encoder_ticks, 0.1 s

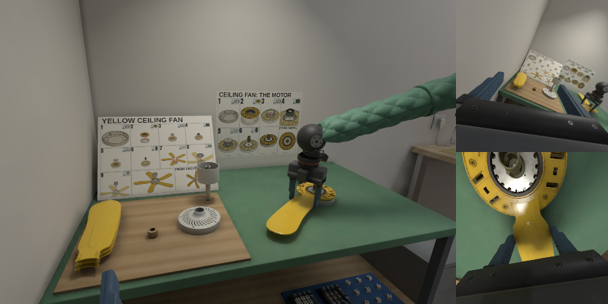R joints 72 72 -98 116 74 -70 -49, 606 -422 36, 0 0 -100, -100 -9 0, 72. L joints -23 -3 21 144 -109 48 -40, 508 285 213, 91 -41 8, -42 -89 20, 110. Torso joints 757. Base. Camera 277 292 416, 66 -69 -29, -72 -69 3
2871,2871,931,3367,2886,1257,1496,72,1787,2010,2287,3683,805,2589,1590,110,757,0,0,2048

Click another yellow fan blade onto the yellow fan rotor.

2870,2870,930,3366,2885,1257,1496,86,1787,2010,2287,3683,805,2589,1591,110,756,0,0,2048
